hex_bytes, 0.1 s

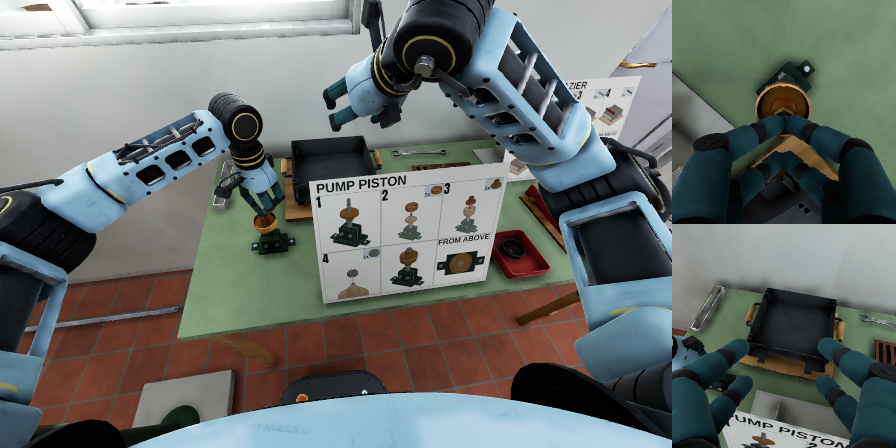R 32 209 402, -26 69 67, 93 0 36, 57, tips 19 -37 131, 19 37 131, -19 37 131, -19 -37 131. L -169 430 377, -1 100 0, -83 0 56, 0, tips 19 8 128, 19 -8 128, -19 -5 130, -19 4 130. Base. Camera 1379, 0 80 60, 100 0 0

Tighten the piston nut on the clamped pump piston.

8008008008008008007BF8008008008008008008008008008008008007FF7F5800809802890FFF800800800800800800800800800800800800800800800
